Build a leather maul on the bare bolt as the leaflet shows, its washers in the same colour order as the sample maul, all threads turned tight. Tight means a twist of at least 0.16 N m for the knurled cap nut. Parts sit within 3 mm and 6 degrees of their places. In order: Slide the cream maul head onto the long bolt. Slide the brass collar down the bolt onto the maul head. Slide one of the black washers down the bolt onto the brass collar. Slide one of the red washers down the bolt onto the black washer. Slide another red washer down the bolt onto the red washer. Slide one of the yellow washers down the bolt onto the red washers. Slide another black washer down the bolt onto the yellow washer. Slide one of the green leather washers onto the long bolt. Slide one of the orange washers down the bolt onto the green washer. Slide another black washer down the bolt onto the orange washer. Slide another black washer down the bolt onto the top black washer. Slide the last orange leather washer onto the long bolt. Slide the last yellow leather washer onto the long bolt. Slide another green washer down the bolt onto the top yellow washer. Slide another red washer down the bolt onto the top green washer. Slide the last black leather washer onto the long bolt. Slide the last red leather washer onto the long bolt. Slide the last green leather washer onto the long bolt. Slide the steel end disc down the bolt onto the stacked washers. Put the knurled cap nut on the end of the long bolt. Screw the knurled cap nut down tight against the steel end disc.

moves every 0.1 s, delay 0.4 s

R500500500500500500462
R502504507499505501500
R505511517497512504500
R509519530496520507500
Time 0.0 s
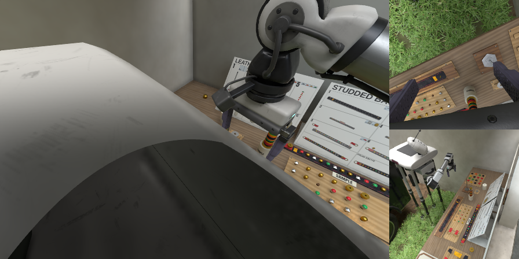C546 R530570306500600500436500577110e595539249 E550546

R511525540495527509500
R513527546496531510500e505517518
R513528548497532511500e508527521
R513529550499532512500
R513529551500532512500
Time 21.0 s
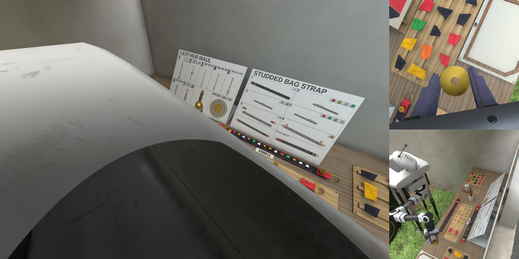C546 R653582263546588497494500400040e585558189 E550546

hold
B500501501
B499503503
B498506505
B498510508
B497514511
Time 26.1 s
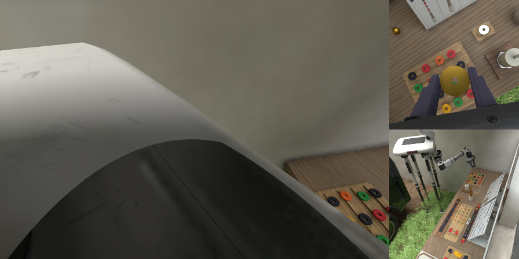C546 R652580259546588494487500401040e583556188 E550546

E374480
E353477
E339475
E332473
E332473
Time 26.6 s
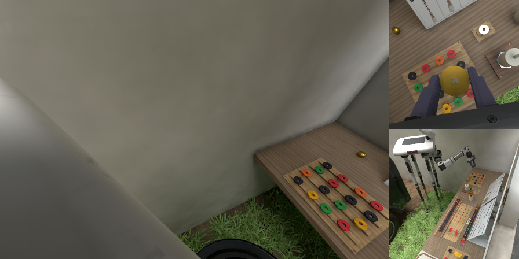C543 R631581312545588511524500403040e593558221 E529543

E340474
E355477
E376481
E403485
E435490
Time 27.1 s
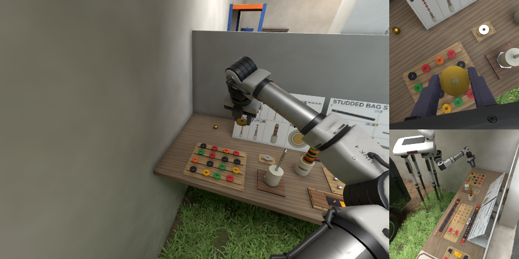C535 R521584381521588542590500456040e567561293 E479535

hold
hold
hold
hold
hold
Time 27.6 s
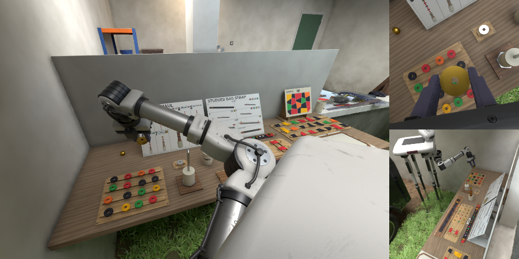C530 R445586372498588547600500504040e528562317 E450530

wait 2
R514504501500510500500
R529509503500521500500
R544513505500531500500e514487488
R553517505500537500500e516483485
R557518504500540500500
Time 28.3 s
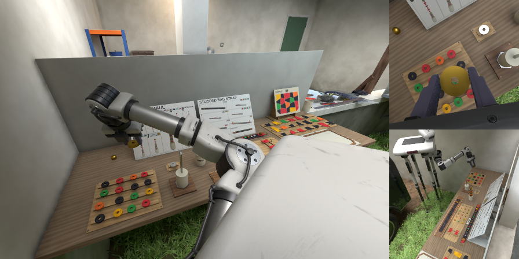C530 R445586371500588547600500500040e527562317 E449530

R555517503500540500500
R545514503500533499500e507496494
R532510501500523499500e504487492
R516504500500512500500e501487494
R505501500
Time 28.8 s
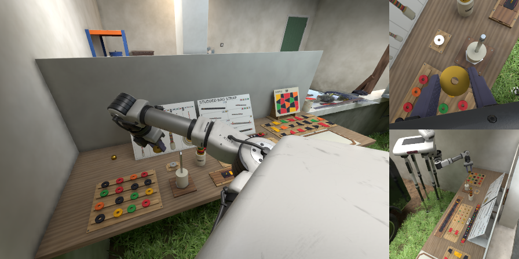C530 R474596374530588536575501434040e534558311 E449530

hold
hold
R508500506
R516500512
R518501514
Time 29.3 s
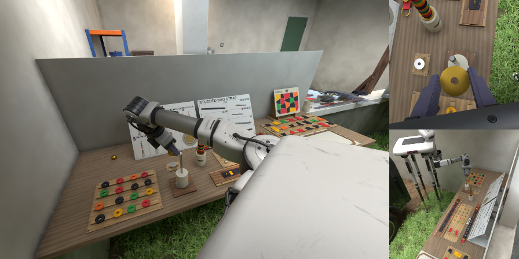C530 R480598374536588530564500424040e536555309 E449530

R513502511
R507505506
R502510502
R500522500
R500534499
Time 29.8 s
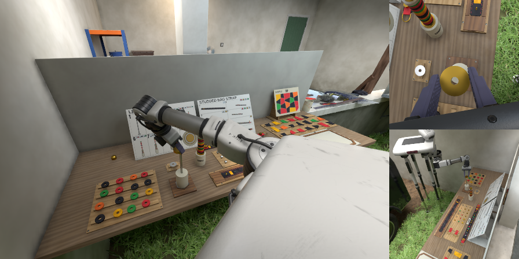C530 R486599379535589530565500424040e538556308 E449530

R500546499
R500552500
R499549500
R499539499
R500524499
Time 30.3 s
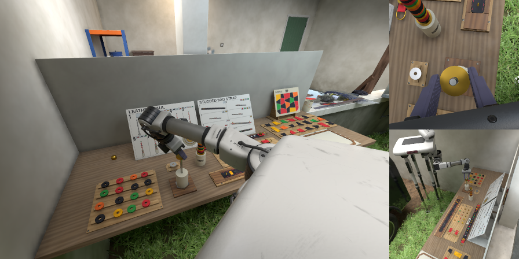C530 R487616380536588530565500424040e539562309 E449530

R500511500500500500514
R500504500
hold
hold
hold
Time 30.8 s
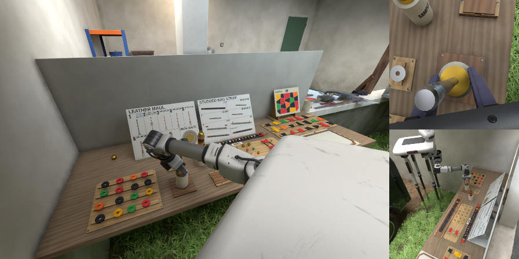C530 R487630380536588530565500424040e540570311 E449530

hold
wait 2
R490497491
R478496484500500500489
R465499484
R456506490
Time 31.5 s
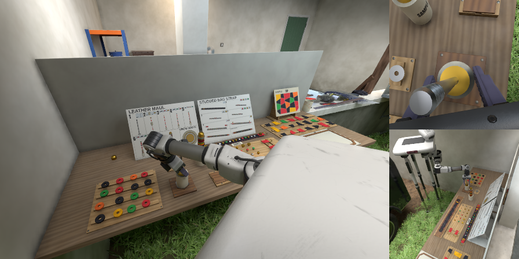C530 R487631379536588530564500424054e540571311 E449530

R450514500
R449519508
R449521513
R451521513
R460517511
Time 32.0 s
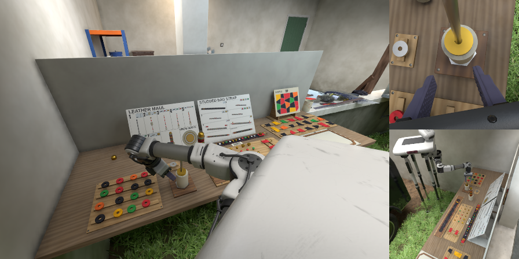C530 R466633375536588530564500424043e528571318 E449530

R472513508
R486506504
hold
R500500500
hold
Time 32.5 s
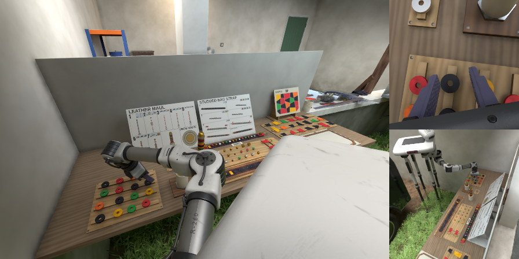C530 R445642380536588530564500424043e507578327 E449530

R500502501
R500509502
R501516502
R501517501
R501513501
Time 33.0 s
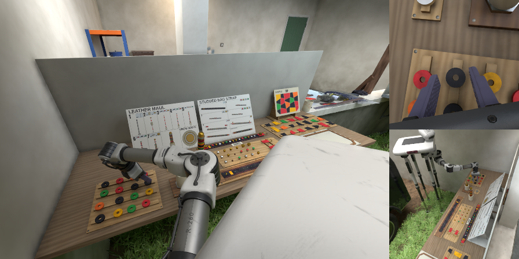C530 R445643380536588530565500424043e506579327 E449530

R500508500
R499505499500500500483
hold
R501501501
hold
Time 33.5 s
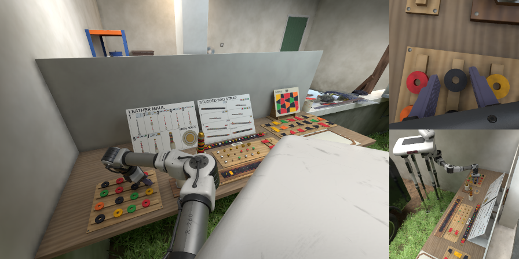C530 R445650381536588530565500424043e505582327 E449530

hold
hold
R500500500500500500495
hold
hold
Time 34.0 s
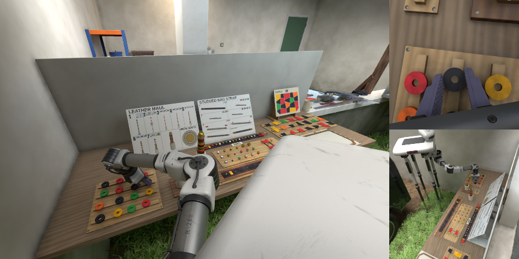C530 R445650381536588530565500424031e505582327 E449530

R501489500
R503477499
R511465498
R520459497
R527458496
R531460495e528481488
R533461494
R533461494
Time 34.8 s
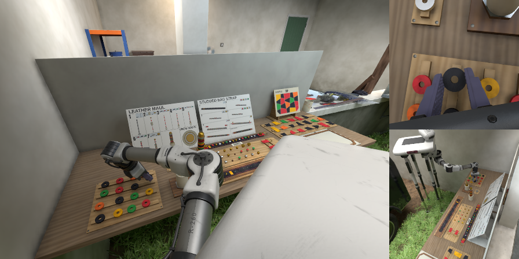C530 R451635380536588531565500424031e511575326 E449530

R533460494
R533461494
R533462495
R531464495
R524472496
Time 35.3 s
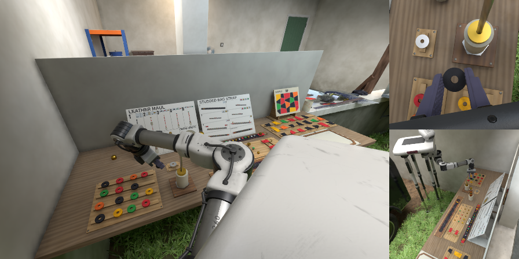C530 R466616377536588531565500424031e526564318 E449530

R517480497
R508490499
hold
hold
hold
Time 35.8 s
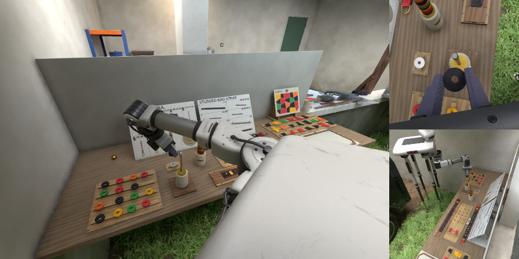C530 R481599375536588530565500424031e536556309 E449530

R507501506
R513501511
R514502511
R511503508
R506506505
R502510502
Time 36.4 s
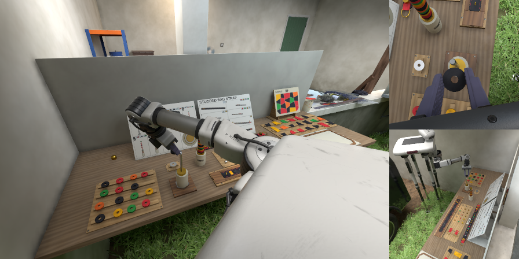C530 R483599376536588530565500424031e537556308 E449530

R500521500
R500531500
R500542500
R500547499
R500545499
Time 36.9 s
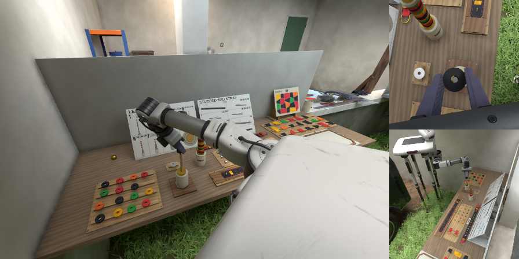C530 R487602379536588530565500424031e538558308 E449530

R500536499e502521504
R500522500
R500510500500500500513
R500503500
R500501500
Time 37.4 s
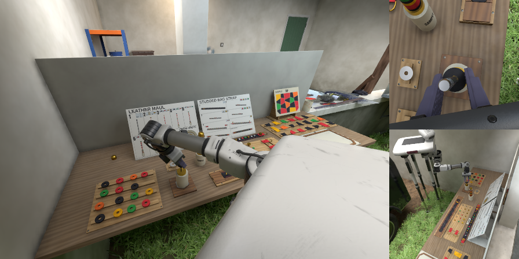C530 R487624379536588530565500424031e540569310 E449530

R500501500
hold
hold
hold
hold
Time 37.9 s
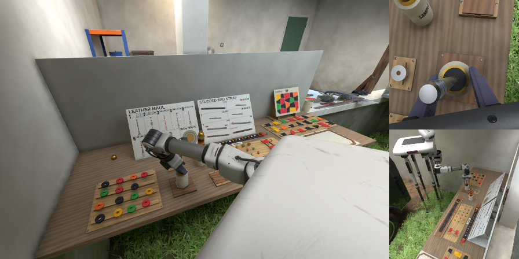C530 R487628379536588530565500424044e540571311 E449530

hold
R490496492
R479494482
R466500474
R459509470
R456517469e475492514
R458522469e472494515
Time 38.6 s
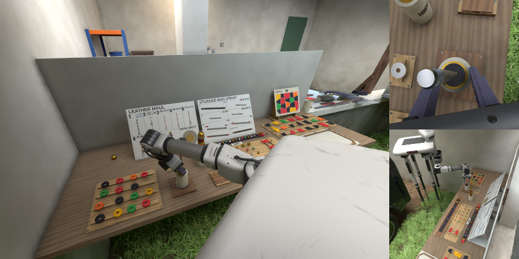C530 R483627376536588530565500424044e539570311 E449530

R458524470e469504517
R459525472
R467520478
R477514484
R488507492
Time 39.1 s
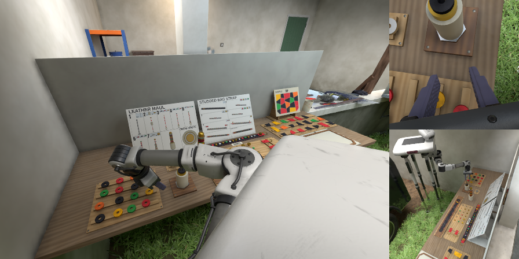C530 R460636360536588531565500424044e526570319 E449530

hold
hold
hold
R501509501
R501516501
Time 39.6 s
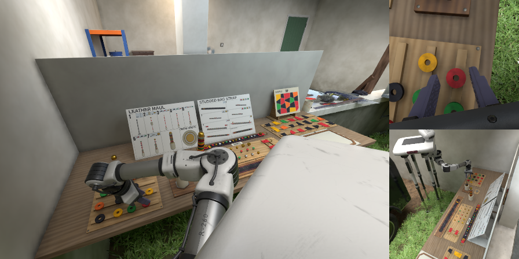C530 R450642353536588530565500424044e517573324 E449530

R501517501
R500512501
R500508499
R499505499500500500482
R500503500
hold
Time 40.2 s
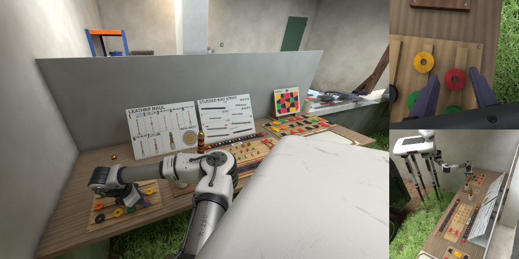C530 R450648353536588530564500424044e517577324 E449530

hold
hold
hold
hold
hold
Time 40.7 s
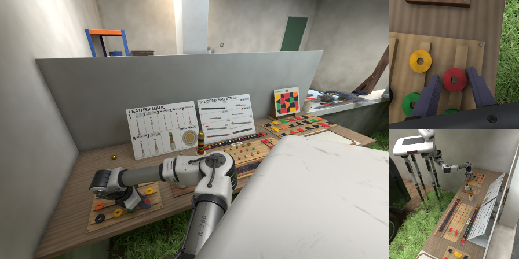C530 R450650353536588530564500424032e516577324 E449530

R501488501
R503476502
R510465507
R518460513
R524459517
R526460518
R528461519
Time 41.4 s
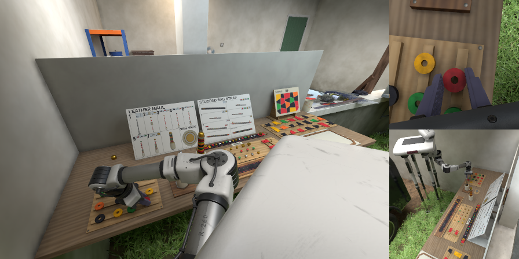C530 R451643354536588530565500424031e519572323 E449530

R528461520500500500500
R528461520
R528461520
R528462520
R527464519e510490489
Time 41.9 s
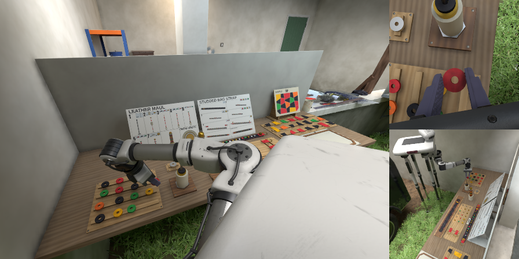C530 R464622363536588530565500424031e529561315 E449530

R521472515
R514481510
R507490505
R503496502
hold
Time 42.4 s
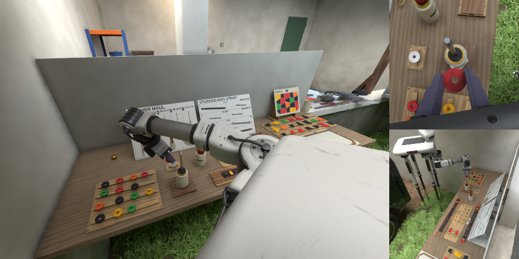C530 R479602373535589530565500424031e536554309 E449530

hold
R506501505
R512502510
R513502511
R510503509
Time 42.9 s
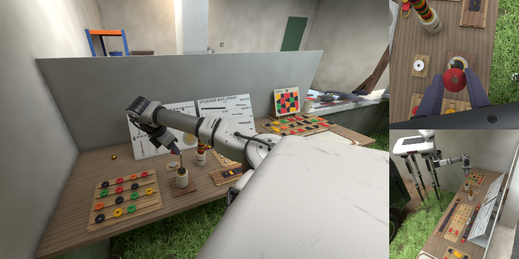C530 R482598375536588530565500424031e536553308 E449530

R506506505
R502511502
R500520500
R500529500
R500539500
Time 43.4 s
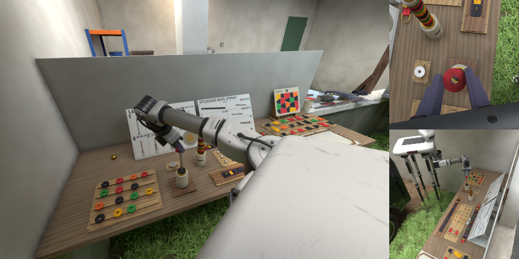C530 R487599379536588530565500424031e538555307 E449530

R500545499
R499542499
R499533500
R500520500
R500510500500500500513
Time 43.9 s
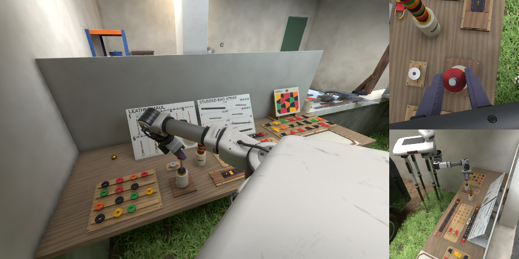C530 R487616379536588530564500424031e539562309 E449530

hold
R500502500
hold
hold
hold
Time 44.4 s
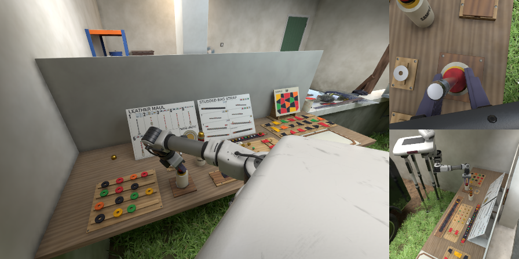C530 R487626379536588530565500424031e539567310 E449530

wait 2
R491497492
R479494485
R466498489
R458505499
R453513511
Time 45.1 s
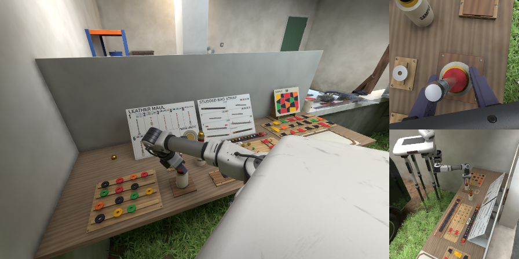C530 R487627379536588530564500423044e539567310 E449530

R452518519
R452521523
R453522524
R453522525
R455520524
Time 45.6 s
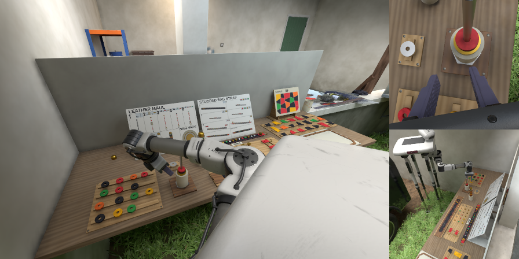C530 R464630380536588530564499423044e522569321 E449530

R463516519
R474512514
R487506508
hold
hold
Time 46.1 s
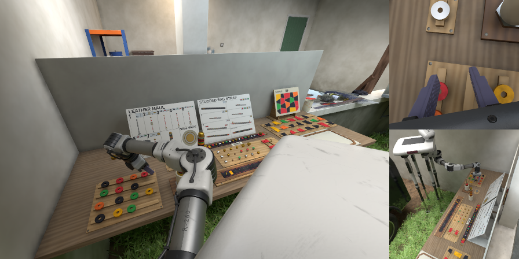C530 R442640391536588529564499423044e497578328 E449530

hold
R500508500
R500516500
R500517500
R500512500
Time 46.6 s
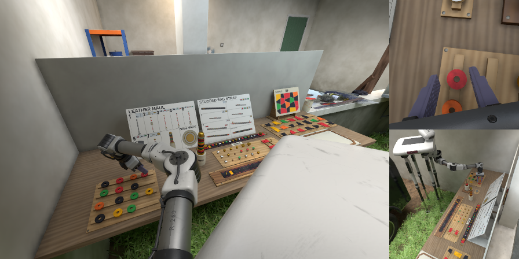C530 R437642393536588530564500423044e493579329 E449530

R499508499
R499505499500500500482
hold
R501501501
hold
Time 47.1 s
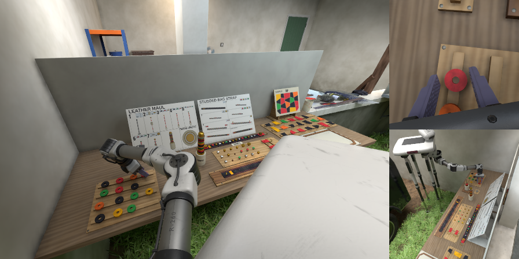C530 R437649393536588530564500423044e492582329 E449530

hold
hold
hold
hold
R502488499
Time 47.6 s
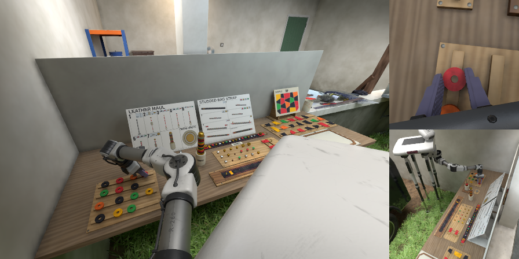C530 R437649393536588530564500423031e492583329 E449530

R506474498
R515462494
R526458489
R534458486
R538461484e541479488
R539463484
R539463484
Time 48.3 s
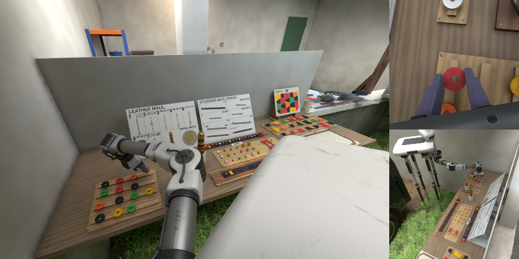C530 R443636391536588530565500424031e500574328 E449530

R539462484
R540462483
R539463484
R537464485
R530471488
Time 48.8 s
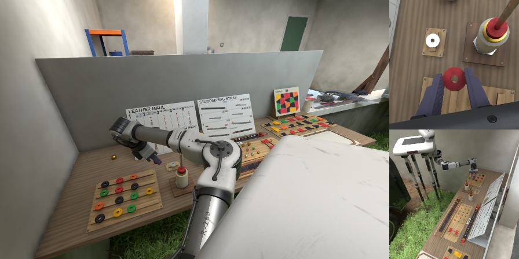C530 R463615382536588531565500424031e521563320 E449530

R521480491
R511490495
hold
hold
R500500501
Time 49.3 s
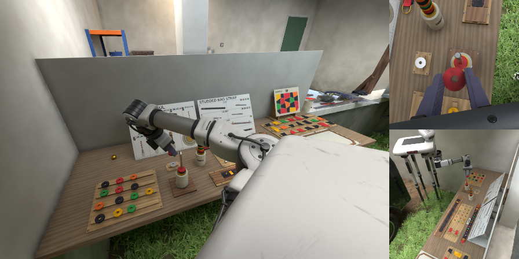C530 R480599375536588530565500424031e535554309 E449530

R501500502
R507500506
R512500510
R513501511
R510502509
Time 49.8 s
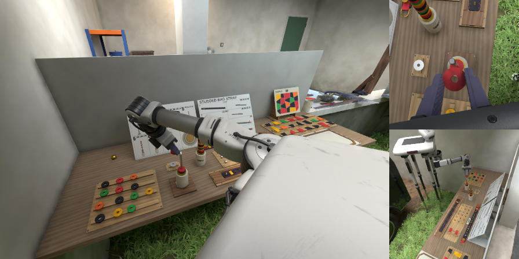C530 R481598375536588530564500424031e536554308 E449530

R506506505
R502510501
R500519500
R500528500
R500538500
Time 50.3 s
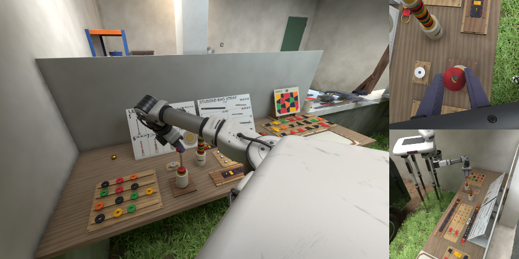C530 R487600379536588530564500424031e537555307 E449530

R500542500
R500539500
R500532500
R500520499
R500510499500500500513
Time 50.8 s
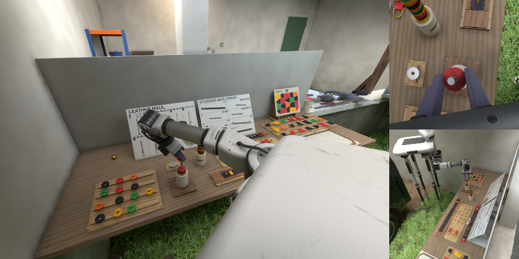C530 R487615379536588530564500423031e539562309 E449530

R500503500
R499501500
R500501500e502505500
hold
hold
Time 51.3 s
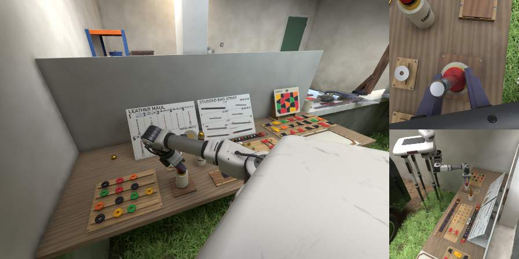C530 R487625379536588530564500423040e539566310 E449530

hold
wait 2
R491497493
R480495485
R468500481
R460510481
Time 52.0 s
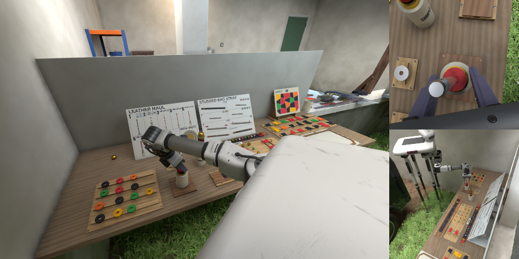C530 R487625379536588530564500423044e540568310 E449530

R456521485
R456527490
R457529492
R459529492
R467524494
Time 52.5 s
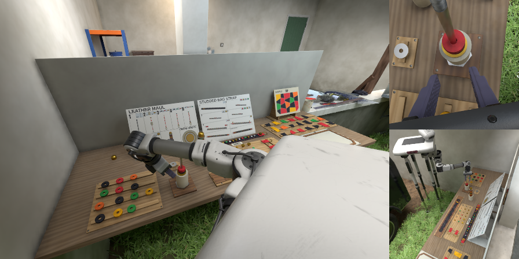C530 R470628371536588530564500423044e531569316 E449530

R477517496
R488508498
hold
R500500500
hold
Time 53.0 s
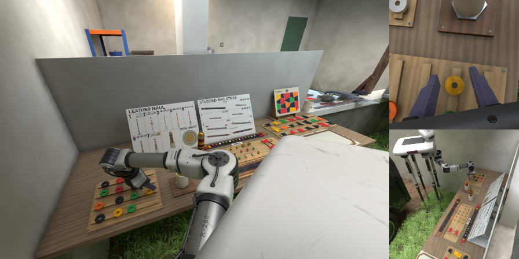C530 R451642367537588530564499423044e516576324 E449530

R500501500
R500508501
R500516501
R500517500
R500513500
R500508499
